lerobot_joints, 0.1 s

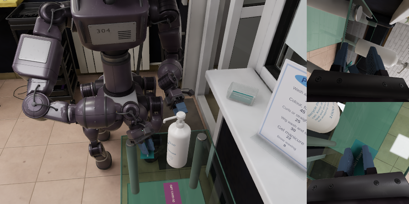R joints 75 29 -72 101 19 -69 -117, 620 81 703, 52 29 -80, 49 -87 1, 21. L joints -4 16 -14 136 -35 -48 -45, 478 259 741, 89 20 -42, 41 8 91, 40. Torso joints 123. Camera 1250 -7 1480, -76 14 -64, 18 98 0
{"right_j1.pos": 75.0, "right_j2.pos": 29.0, "right_j3.pos": -72.0, "right_j4.pos": 101.5, "right_j5.pos": 19.0, "right_j6.pos": -69.4, "right_j7.pos": -116.6, "right_grip.pos": 22, "left_j1.pos": -4.5, "left_j2.pos": 15.8, "left_j3.pos": -13.5, "left_j4.pos": 136.0, "left_j5.pos": -35.2, "left_j6.pos": -47.6, "left_j7.pos": -44.8, "left_grip.pos": 42, "t1.pos": 122.8}

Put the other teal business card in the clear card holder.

{"right_j1.pos": 72.8, "right_j2.pos": 27.3, "right_j3.pos": -73.6, "right_j4.pos": 104.4, "right_j5.pos": 15.9, "right_j6.pos": -73.5, "right_j7.pos": -114.7, "right_grip.pos": 23, "left_j1.pos": -4.2, "left_j2.pos": 15.8, "left_j3.pos": -13.4, "left_j4.pos": 136.3, "left_j5.pos": -35.1, "left_j6.pos": -47.8, "left_j7.pos": -44.9, "left_grip.pos": 42, "t1.pos": 121.3}
